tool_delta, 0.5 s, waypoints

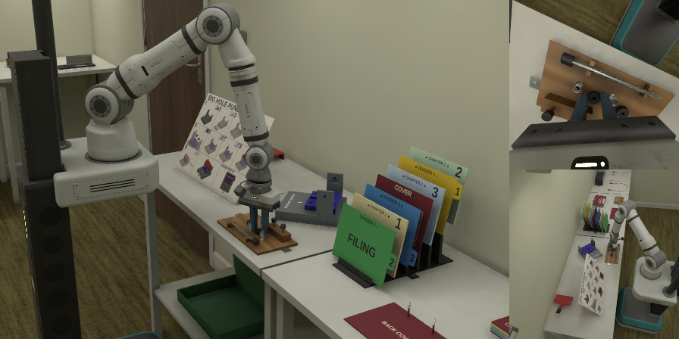R 14 826 1774, 0 100 0, -84 0 54, 23. Base. Camera 850, 0 34 94, 100 0 0

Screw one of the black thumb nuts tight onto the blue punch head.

R475499411503500473495 B500500500
